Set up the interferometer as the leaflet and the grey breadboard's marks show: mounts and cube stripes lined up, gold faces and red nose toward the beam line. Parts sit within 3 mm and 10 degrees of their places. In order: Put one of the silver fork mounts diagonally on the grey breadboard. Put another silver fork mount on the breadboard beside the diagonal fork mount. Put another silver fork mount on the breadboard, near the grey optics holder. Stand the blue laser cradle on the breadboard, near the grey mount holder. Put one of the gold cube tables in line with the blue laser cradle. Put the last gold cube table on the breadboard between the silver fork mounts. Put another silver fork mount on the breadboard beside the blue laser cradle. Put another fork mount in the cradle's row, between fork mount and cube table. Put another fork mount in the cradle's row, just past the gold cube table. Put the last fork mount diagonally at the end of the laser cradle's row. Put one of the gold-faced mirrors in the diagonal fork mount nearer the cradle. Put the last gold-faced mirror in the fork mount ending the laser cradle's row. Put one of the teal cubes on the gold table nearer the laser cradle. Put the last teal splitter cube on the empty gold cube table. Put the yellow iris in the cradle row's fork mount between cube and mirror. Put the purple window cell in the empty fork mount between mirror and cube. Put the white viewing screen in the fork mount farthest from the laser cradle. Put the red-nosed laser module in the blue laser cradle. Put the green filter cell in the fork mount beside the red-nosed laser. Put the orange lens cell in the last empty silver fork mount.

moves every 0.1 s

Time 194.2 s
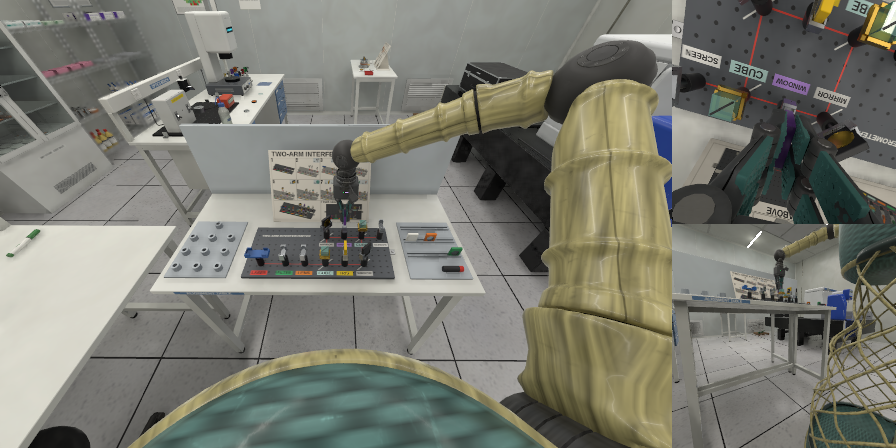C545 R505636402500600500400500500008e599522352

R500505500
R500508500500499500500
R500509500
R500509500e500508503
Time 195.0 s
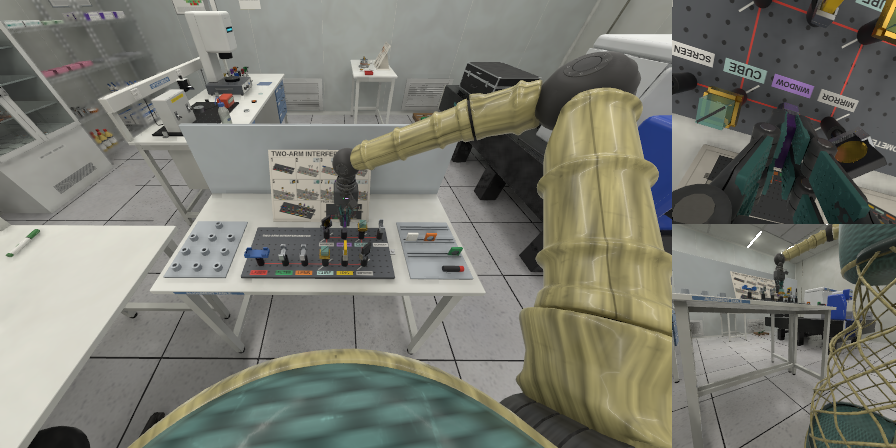C545 R505643402500600500400500499008e599526354

hold
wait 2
R499501500500500500517
hold
hold
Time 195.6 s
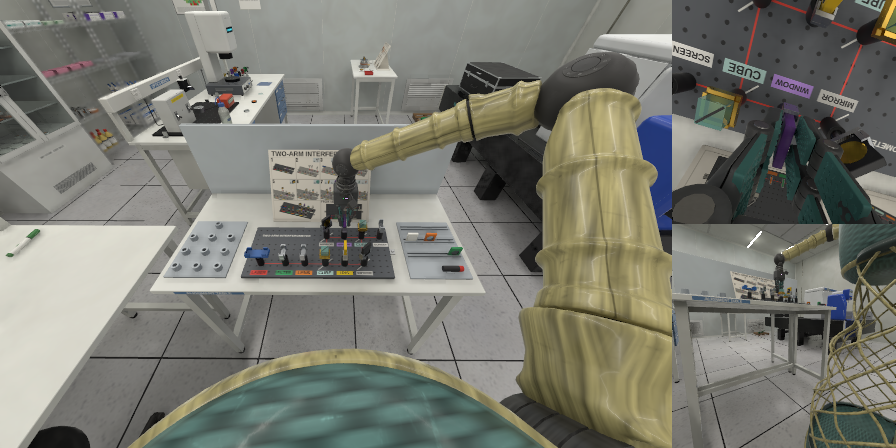C545 R505643402500600500400500499025e598526354

hold
R500496499
R500491499
R500483500500501500515
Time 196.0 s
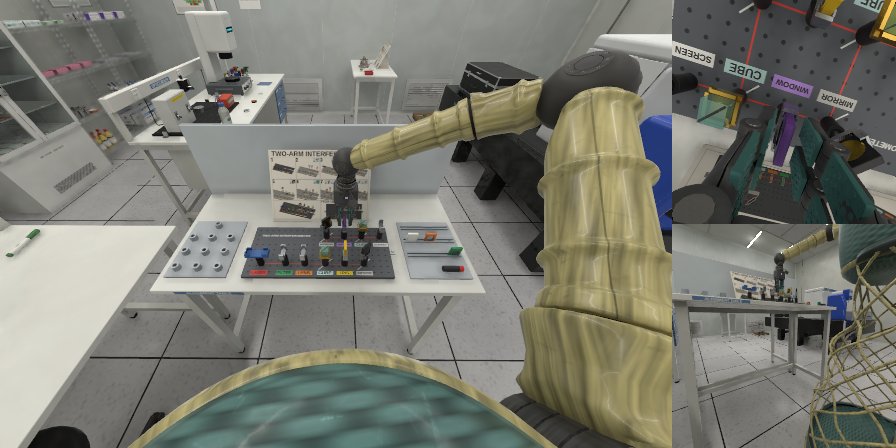C545 R505641402500600500400500499025e599525354

R500474500
R503470500500504500500e508487491
R508474499500509500500e511489490
R516483499500513500500
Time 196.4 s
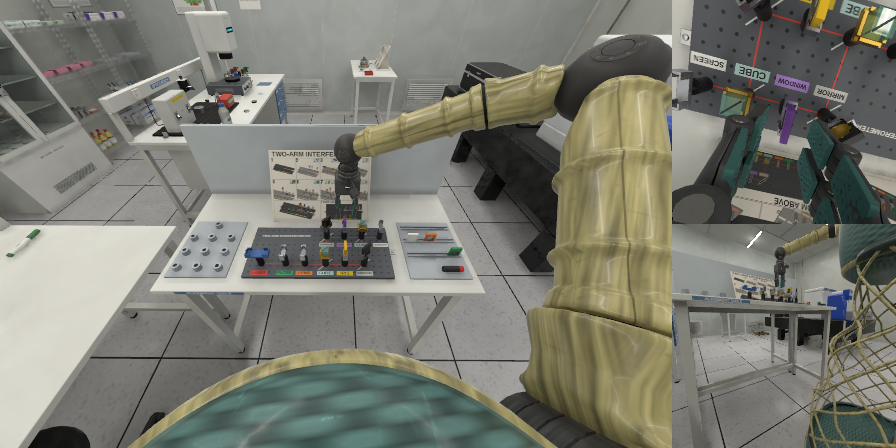C545 R507630402500600500400500506040e602520350

R525492498499516500500
R530497498499518500500
R531501498500519500500e522498487
R531503498500519500500e522500487
